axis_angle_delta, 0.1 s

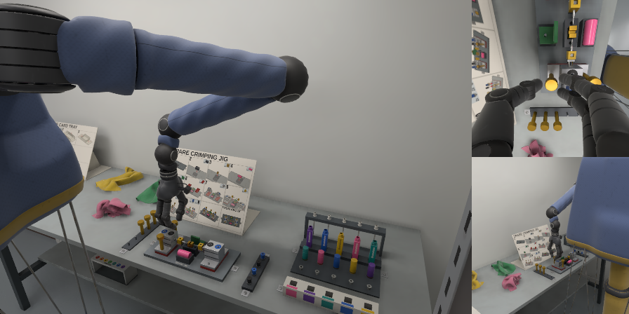R 493 -156 901, 0 0 -100, -100 8 0, 28, tips 0 -26 177, 15 25 178, -15 24 178. Base. Camera -276 -783 1543, 83 40 -38, 42 -91 -3

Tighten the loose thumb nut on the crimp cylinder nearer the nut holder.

position: 0.0 0.1 -0.1; rotation: 0.00 0.01 1.00 25.3; gripper: 2.8; thumb: 0.0 0.0 0.0; index: 0.0 0.0 0.0; middle: 0.0 0.0 0.0
